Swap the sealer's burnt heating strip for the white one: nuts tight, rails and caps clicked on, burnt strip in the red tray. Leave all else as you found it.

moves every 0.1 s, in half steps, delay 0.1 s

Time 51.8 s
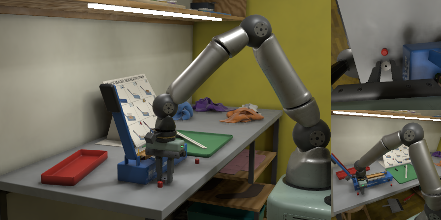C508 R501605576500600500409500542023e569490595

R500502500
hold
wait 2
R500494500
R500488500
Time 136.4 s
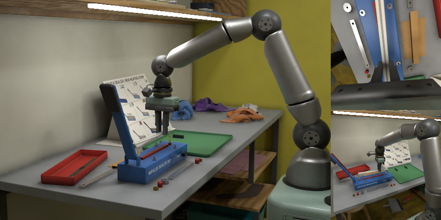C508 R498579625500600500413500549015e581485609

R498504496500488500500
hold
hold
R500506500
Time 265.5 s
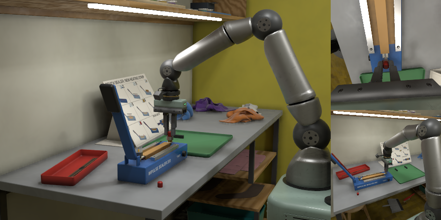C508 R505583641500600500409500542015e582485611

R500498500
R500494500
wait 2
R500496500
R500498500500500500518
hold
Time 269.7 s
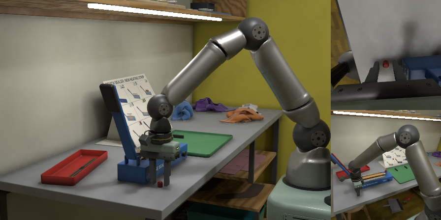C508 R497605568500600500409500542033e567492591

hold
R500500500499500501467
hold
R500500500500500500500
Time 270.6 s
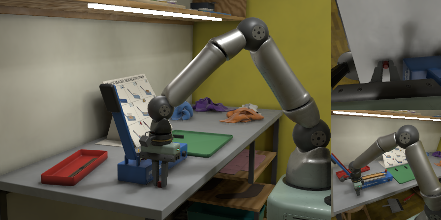C508 R497605568500600500409500542015e566492591

R500484500
R500478500
R502462504
R502446510
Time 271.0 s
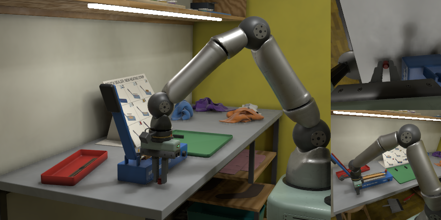C508 R497602568500600500409500542015e568491591

R503432524
R500426538
R493430553
R480442560
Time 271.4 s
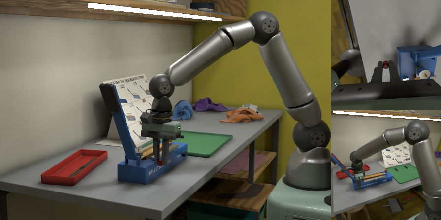C508 R498587573500600500409500542015e576486594

R456458557
R436474544e461520505
R432492525
R444498506
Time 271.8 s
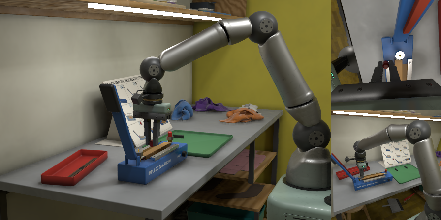C508 R489578586500600500409500542015e573488597

R463502502
R484502499
hold
hold
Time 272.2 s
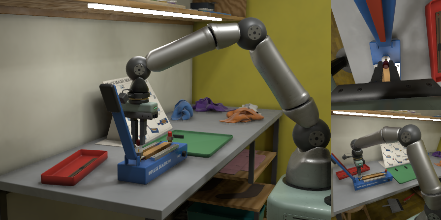C508 R480578587500600500409500542015e566492597

hold
R500506500
R500512500
R500514500
R500512500
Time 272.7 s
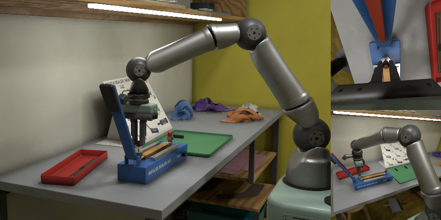C508 R480579586500600500409500542015e566492597

R500512500
R500512500
R500514500
R500516500
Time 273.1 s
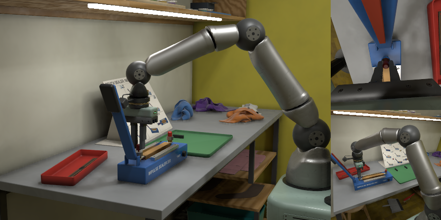C508 R480581586500600500409500542015e565492597

R500514500
R500516500
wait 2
R500510500
R500504500
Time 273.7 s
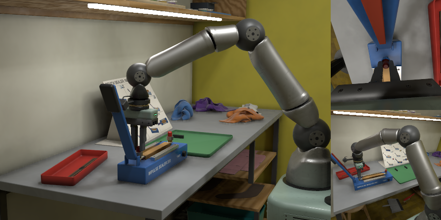C508 R480583586500600500409500542015e565493597

R500498500
R500494500
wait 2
R500496500
R500498500500500500518
hold
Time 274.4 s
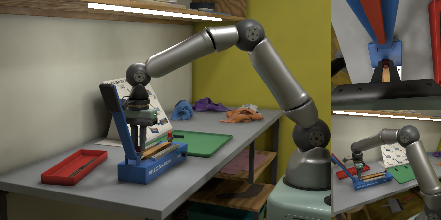C508 R480583586500600500409500542015e565493597

hold
hold
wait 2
R500496500
R500488500
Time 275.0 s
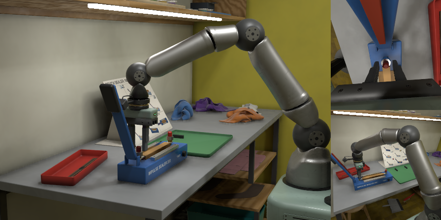C508 R480582586500600500409500542033e565493597

R500478500
R503470503500500500537
R508458515
R513446531
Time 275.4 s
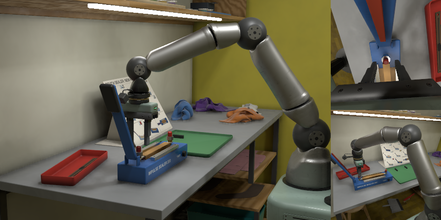C508 R481577587500600500409500542060e567492597

R521438549
R527436560
R532436566
R530440568
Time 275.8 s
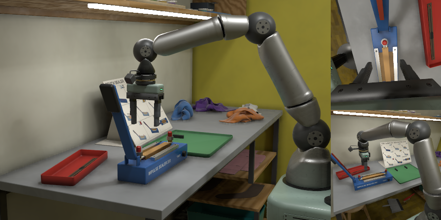C508 R486563598500600500409500542070e574487600

R529448561
R522460550
R513476531
R505490513
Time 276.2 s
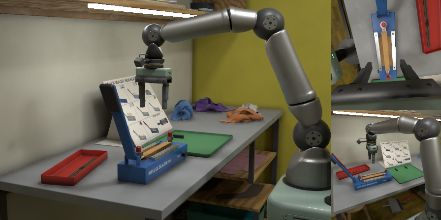C508 R491552611500600500409500542070e581484603

hold
hold
hold
hold
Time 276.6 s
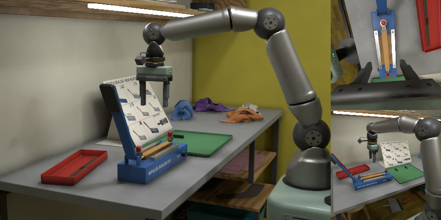C508 R492551611500600500409500542070e582484603

hold
hold
hold
hold
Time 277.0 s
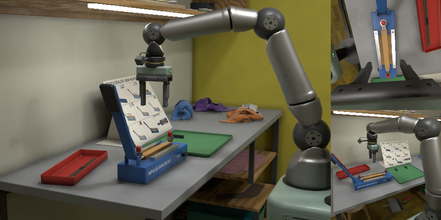C508 R492552611500600500409500542070e582484603

done
